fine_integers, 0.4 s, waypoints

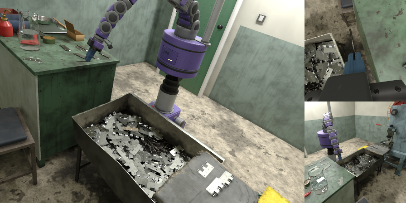R 674 -208 839, 42 -5 -91, -12 -99 0, 3. Base. Camera 1364 806 1344, -71 -49 -50, -66 71 24
67436,-20785,83879,30391,-1820,6743,314,0,0,0

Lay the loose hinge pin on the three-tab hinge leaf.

63627,-5232,81569,30546,-1315,6678,45,6,9,3
